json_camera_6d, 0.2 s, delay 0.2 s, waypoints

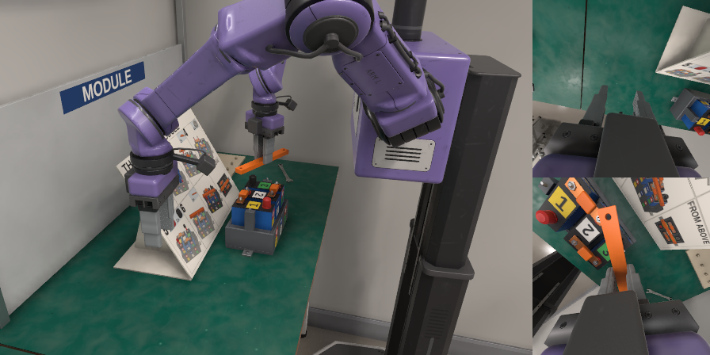R -8 -55 1148, -3 90 44, -74 -32 59, 21. L -188 95 758, -3 90 43, 18 -42 89, 46. Base. Camera 1435, 3 -90 -44
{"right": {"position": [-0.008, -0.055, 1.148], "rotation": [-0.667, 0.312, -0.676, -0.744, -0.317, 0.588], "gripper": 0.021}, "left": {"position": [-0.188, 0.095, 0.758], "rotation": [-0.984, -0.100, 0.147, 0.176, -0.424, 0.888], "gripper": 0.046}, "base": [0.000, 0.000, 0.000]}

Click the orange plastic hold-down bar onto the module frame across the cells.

{"right": {"position": [-0.018, -0.009, 1.076], "rotation": [-0.255, 0.412, -0.875, -0.966, -0.139, 0.217], "gripper": 0.000}, "left": {"position": [-0.189, 0.096, 0.758], "rotation": [-0.982, -0.106, 0.155, 0.186, -0.423, 0.887], "gripper": 0.046}, "base": [0.000, 0.000, 0.001]}
